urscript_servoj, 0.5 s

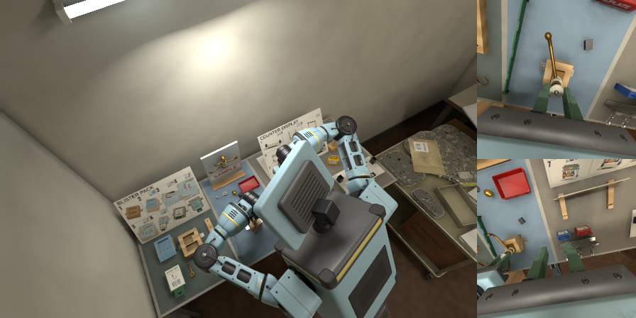R joints 140 41 -93 119 -70 92 -84, 410 -155 247, -1 0 -100, -31 -95 0, 34. L joints 118 26 -90 114 89 -91 71, 424 64 126, 1 1 -100, -30 -96 -1, 25. Torso joints 385. Base. Camera 33 381 1394, 46 -34 -82, -70 -70 -11
servoj([2.4518, 0.7207, -1.6262, 2.0790, -1.2155, 1.6021, -1.4705]) # right
rq_move(177) # right
servoj([2.0603, 0.4467, -1.5657, 1.9822, 1.5517, -1.5801, 1.2356]) # left
rq_move(197) # left
set_torso([0.385])
set_base([0.000, 0.000, 0.0000])

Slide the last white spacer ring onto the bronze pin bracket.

servoj([2.0373, 0.4468, -1.5818, 1.9820, 1.5219, -1.5644, 1.2358]) # left
rq_move(169) # left
set_base([0.000, 0.000, 0.0001])
